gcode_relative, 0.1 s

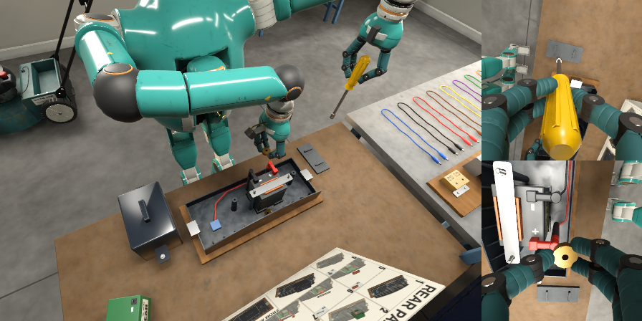R 406 61 200, -1 0 -100, -99 -10 1, 14, tips 0 -15 145, 12 17 147, -12 16 147. L 390 317 364, 0 0 -100, 99 16 0, 13, tips 0 16 145, 12 -12 145, -12 -16 145. Base. Camera 706 -221 742, -47 30 -83, 47 88 6

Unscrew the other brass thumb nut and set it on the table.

T1 G91 G1 X-12.5 Y-8.4 Z-15.5 A0.0 B-0.1 C-10.4 S0.0
T2 G91 G1 X0.0 Y0.0 Z0.0 A0.0 B0.0 C0.0 S0.0
